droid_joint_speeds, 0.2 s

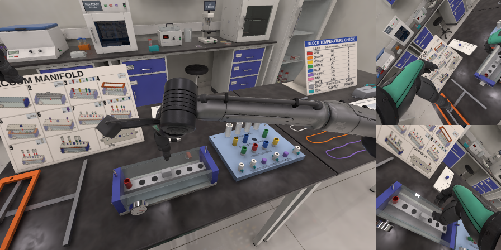R joints 102 20 -86 112 58 -80 72, 452 96 948, 0 3 -100, 92 40 1, 23, tips 15 28 124, 23 66 126, 6 66 125, -10 40 65, -22 40 59. L joints 116 93 -56 124 98 -100 33, 367 350 1157, 0 0 -100, -100 0 0, 96, tips 15 12 123, 21 -106 124, 4 -106 125, -13 -107 122, -28 -104 102. Torso joints 197. Base. Head 5 27. Camera 172 7 1257, 79 7 -61, 8 -100 -1

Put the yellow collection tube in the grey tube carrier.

[-0.11, 0.71, 0.13, -0.01, 0.32, 0.51, -1.13, 0.75, 0.000, 0.000, 0.000, 0.000, 0.000, 0.000, 0.000, 0.000, 0.000, 0.000, 0.000, 0.000, 0.005, -0.005, 0.003, 0.00, -0.02, 0.00, -0.01, -0.01, 0.00, 0.00, 0.00, 0.000, 0.000, 0.000, 0.000, 0.000, 0.000, 0.000, 0.000, 0.000, 0.000, 0.000, 0.000, 0.000, 0.000, 0.000, -0.001, 0.000, 0.000, 0.00, 0.00, 0.00]
